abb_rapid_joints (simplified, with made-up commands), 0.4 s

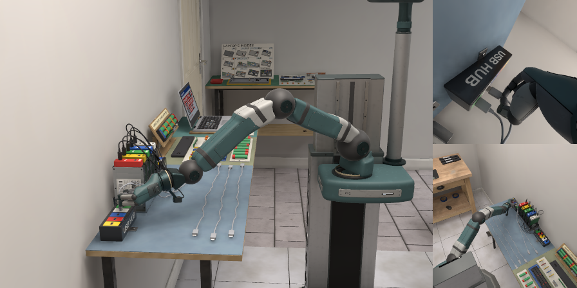R joints 64 53 74 -27 -85, 398 -754 90, -19 -96 -19, 98 -19 -4, 0, tips 17 37 106, 19 52 108, 7 45 63. Torso joints 494. Base. Camera 1790 -327 681, -95 -8 -29, -8 100 -2
MoveAbsJ [63.6,52.9,73.9,-26.8,-85.4], v10, fine, tool0;
g_MoveTo 0.0;
Set_thumb [16.9,37.2,106.4];
Set_index [19.1,51.9,107.7];
Set_middle [6.5,45.0,63.0];
Set_torso [494.2];
Set_base [0.0,0.0,0.0];

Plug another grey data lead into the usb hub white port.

MoveAbsJ [63.8,54.2,73.9,-28.1,-84.8], v30, fine, tool0;
Set_thumb [19.9,52.3,97.4];
Set_index [22.4,37.9,98.8];
Set_middle [6.5,44.8,63.5];
Set_base [0.1,0.0,0.0];
